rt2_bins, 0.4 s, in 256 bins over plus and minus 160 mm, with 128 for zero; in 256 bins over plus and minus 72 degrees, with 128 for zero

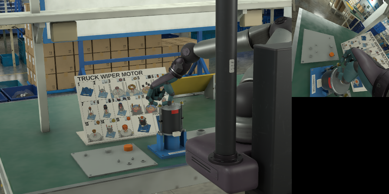R 564 62 179, 1 2 -100, 59 81 2, 6, tips 17 32 106, 18 62 108, 6 44 74, -10 40 66, -22 39 60. Base. Camera -1074 771 662, 90 -36 -24, -38 -93 -3

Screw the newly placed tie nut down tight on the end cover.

0 128 129 128 128 128 128 239 128 128 128 128 128 128 128 128 128 128 128 128 128 128 128 128 128 128
